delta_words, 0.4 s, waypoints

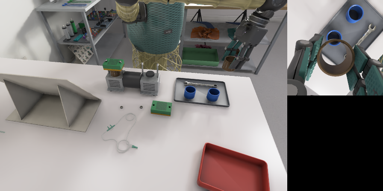R 339 391 570, -27 96 -7, -23 1 97, 51. Base. Camera 603, -4 71 71, 100 5 0

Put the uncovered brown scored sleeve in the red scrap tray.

R left 44 down 49 near 146 ccw 26 close 10 B500500500
